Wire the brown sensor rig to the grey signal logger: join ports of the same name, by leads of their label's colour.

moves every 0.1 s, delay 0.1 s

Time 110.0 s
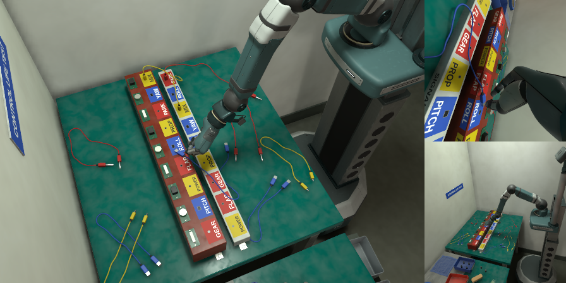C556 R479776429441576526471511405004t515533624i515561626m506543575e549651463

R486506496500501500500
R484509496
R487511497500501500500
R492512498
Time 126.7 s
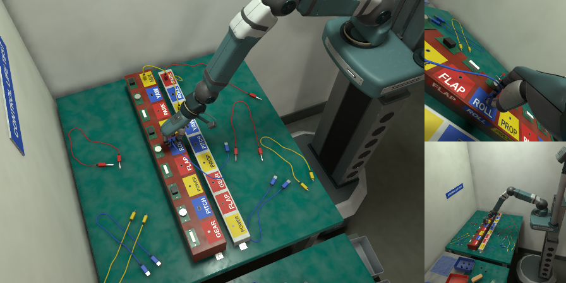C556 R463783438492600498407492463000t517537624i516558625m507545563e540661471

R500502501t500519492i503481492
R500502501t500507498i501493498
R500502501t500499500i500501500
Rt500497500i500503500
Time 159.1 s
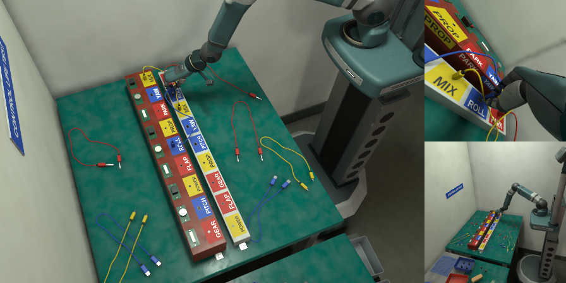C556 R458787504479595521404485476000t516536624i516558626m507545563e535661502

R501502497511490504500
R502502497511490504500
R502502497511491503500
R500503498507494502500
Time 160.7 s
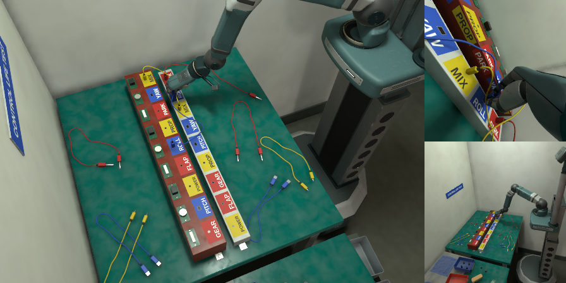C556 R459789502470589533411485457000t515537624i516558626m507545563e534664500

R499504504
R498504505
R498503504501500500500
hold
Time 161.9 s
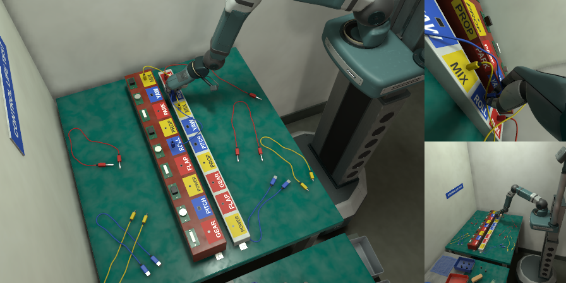C556 R458791504469589533411485458000t516538624i516558626m507545563e533666501

R498507500
R499506499
R501506499
R502506500
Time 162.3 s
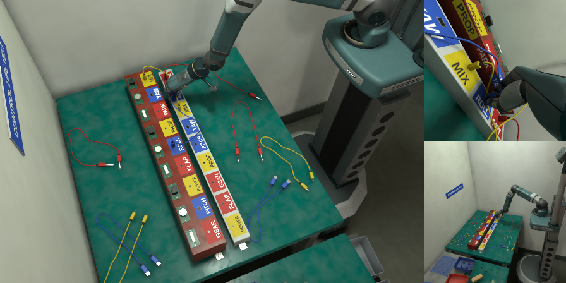C556 R458792503470589533411485458000t516537624i516558626m507545563e533667501

R502505502
R501505503
R500505504500501499500
R499505503
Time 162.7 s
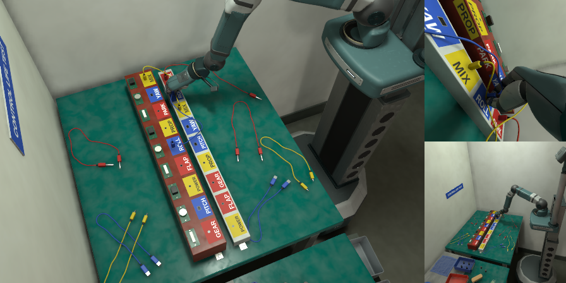C556 R459792504469589533411485458000t516538624i516559626m507545563e533667501

R498505502
R499506501
R500506500
hold
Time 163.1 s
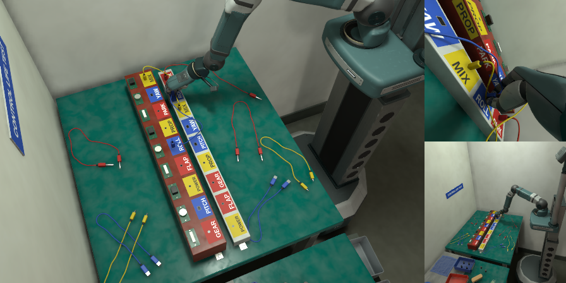C556 R459792504470589533410485458000t516538624i516559626m507545563e533667501

hold
R500507501
R500508501
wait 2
R499504500
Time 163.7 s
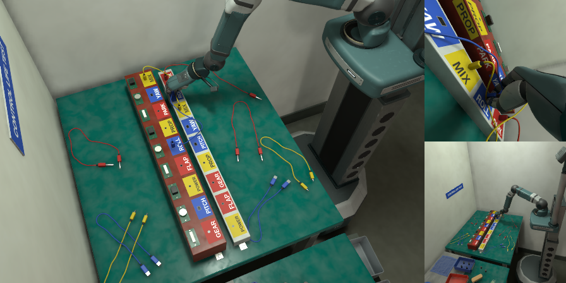C556 R459792504470589533410485458000t516538624i516559626m507545563e533667501

R499501500
R500500500501499500500t501516494i503481492m500500502
Rt500501499i501497498m500499503
R500501500500500500500t499490501i499507500m500499509
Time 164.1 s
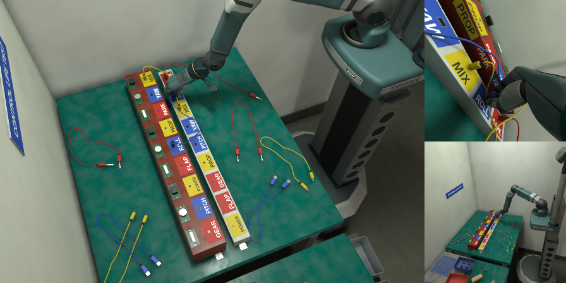C556 R459792504470589533411485458000t516537624i516559626m507545564e533666501

Rt499488501i499509500m500499506
Rt499488501i499509500m499500505
Rt500490500i500505500m499500505
Rt500492500i500501500m499500505
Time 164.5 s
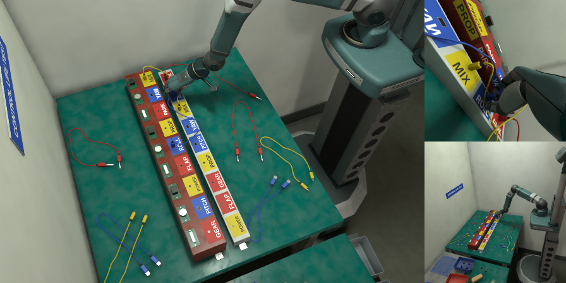C556 R459792503470589533411485458013t515528624i515568625m506544570e533666501

R500500500m500501506
R501494499m500501506
R502486497t501497501
R504477495500499500500t501501500m500500502
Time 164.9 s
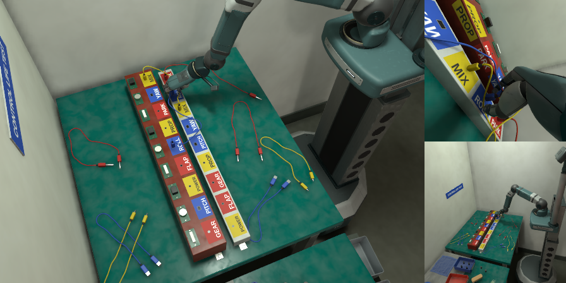C556 R459790503470589533411485458019t515522624i515568625m506544577e534665501

R505472494t501504500m500500499
R505470494500499500500t500505500m500499498
R505473494500499500500m500499498
R503484496m500500498
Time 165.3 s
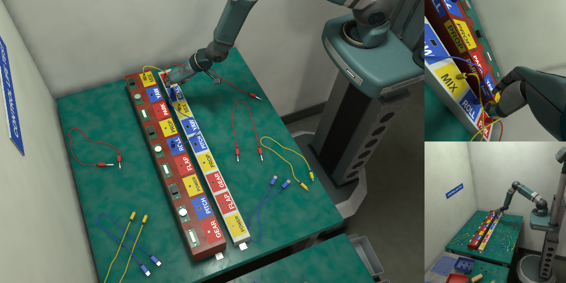C556 R461780501469589533411485456017t515524624i515568625m506544577e538655499

R501495499m500500498
hold
Rm500500499
R500499501500500499500t500498500i500502500m500500499
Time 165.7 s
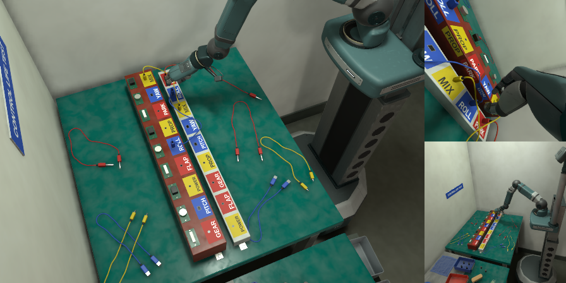C556 R462775500469589532411485456015t515526625i515567625m506543575e539651499

R501495501496504495500
R502492502491509491500
R504491503490511489500
R506493503490511489500
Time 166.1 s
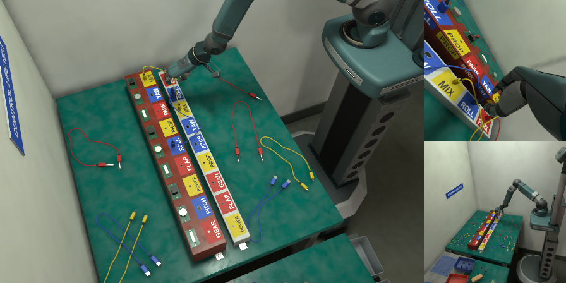C556 R463774500477593528408489463017t515524625i515569625m506544575e541649500

R508495503490512489500
R509497504491512489500
R509498504491512490500
R510499504492513490500
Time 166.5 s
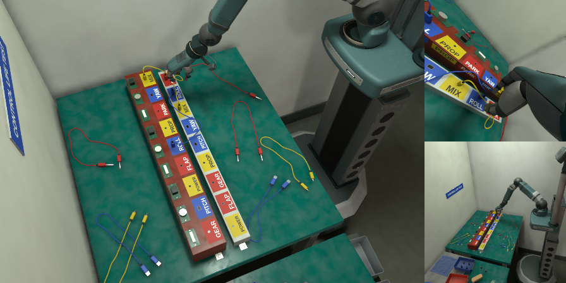C556 R467772501500599515402502483018t515524625i515569625m506543574e543645501

R511500505492513489500
R511500505493514489500
R511500505493514490500
R512501505494514490500
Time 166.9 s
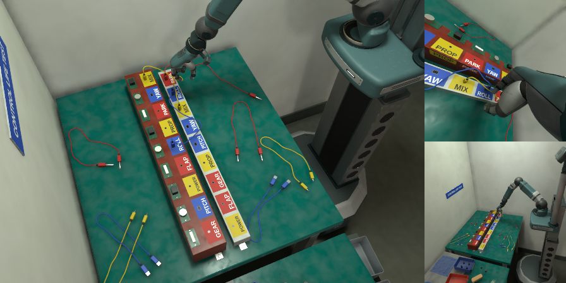C556 R473772503517598501402517502018t515524625i515569625m506543574e544644503

R512502505494514490500
R512502505494514490500
R513502505495515489500
R513503505495515489500
